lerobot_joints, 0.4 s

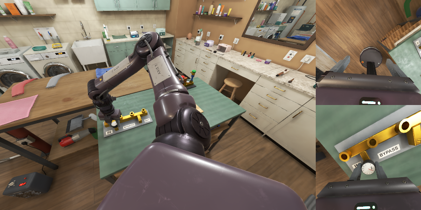R joints -55 128 30 101 -56 14 21, 471 -360 64, 0 0 -100, -94 -35 0, 39. L joints 145 20 -123 97 -75 49 158, 470 100 334, 0 0 -100, 0 -100 0, 110. Torso joints 739. Base. Head -70 44. Camera 84 -79 615, 24 -68 -69, -94 -34 0
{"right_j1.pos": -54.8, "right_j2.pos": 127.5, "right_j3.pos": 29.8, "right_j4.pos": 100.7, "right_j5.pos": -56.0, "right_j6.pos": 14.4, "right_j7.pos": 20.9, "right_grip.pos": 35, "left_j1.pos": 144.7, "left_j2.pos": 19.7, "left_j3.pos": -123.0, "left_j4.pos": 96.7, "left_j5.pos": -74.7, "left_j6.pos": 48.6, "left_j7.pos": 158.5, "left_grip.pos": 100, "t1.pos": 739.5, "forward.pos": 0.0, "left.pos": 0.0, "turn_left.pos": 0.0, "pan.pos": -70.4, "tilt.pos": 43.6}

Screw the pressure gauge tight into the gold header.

{"right_j1.pos": -54.8, "right_j2.pos": 127.2, "right_j3.pos": 30.2, "right_j4.pos": 100.7, "right_j5.pos": -56.6, "right_j6.pos": 14.5, "right_j7.pos": 68.6, "right_grip.pos": 0, "left_j1.pos": 144.7, "left_j2.pos": 19.7, "left_j3.pos": -122.9, "left_j4.pos": 96.7, "left_j5.pos": -74.7, "left_j6.pos": 48.7, "left_j7.pos": 158.4, "left_grip.pos": 100, "t1.pos": 738.5, "forward.pos": 0.0, "left.pos": 0.0, "turn_left.pos": 0.0, "pan.pos": -70.3, "tilt.pos": 43.6}
